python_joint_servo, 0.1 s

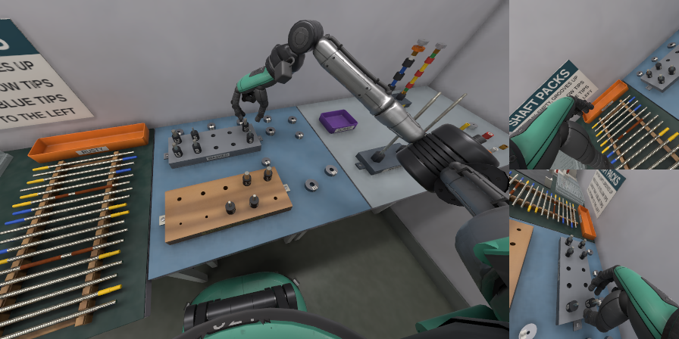R joints 73 38 -50 94 79 -76 -17, 568 -86 115, 0 0 -100, 47 88 0, 32, tips 15 23 124, 24 70 125, 6 71 125, -10 41 66, -22 39 59. L joints 18 66 36 127 75 -104 22, 408 386 247, 0 0 -100, -100 0 0, 96, tips 15 12 123, 21 -106 124, 4 -106 125, -13 -107 122, -28 -104 102. Torso joints 185. Camera 165 -15 420, 57 -14 -81, -18 -98 4
right.servo_j([1.280, 0.659, -0.872, 1.640, 1.383, -1.331, -0.297])
right.gripper.move(0.032)
right.move_thumb(0.015, 0.023, 0.124)
right.move_index(0.024, 0.070, 0.125)
right.move_middle(0.006, 0.071, 0.125)
right.move_ring(-0.010, 0.041, 0.066)
right.move_little(-0.022, 0.039, 0.059)
left.servo_j([0.311, 1.159, 0.622, 2.220, 1.312, -1.816, 0.390])
left.gripper.move(0.096)
left.move_thumb(0.015, 0.012, 0.123)
left.move_index(0.021, -0.106, 0.124)
left.move_middle(0.004, -0.106, 0.125)
left.move_ring(-0.013, -0.107, 0.122)
left.move_little(-0.028, -0.104, 0.102)
torso.move(0.185)

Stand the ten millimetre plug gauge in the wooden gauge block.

right.servo_j([1.290, 0.572, -0.896, 1.466, 1.350, -1.285, -0.390])
right.move_thumb(0.015, 0.024, 0.124)
right.move_middle(0.006, 0.070, 0.125)
right.move_little(-0.021, 0.039, 0.060)
left.servo_j([0.311, 1.158, 0.622, 2.221, 1.313, -1.817, 0.391])
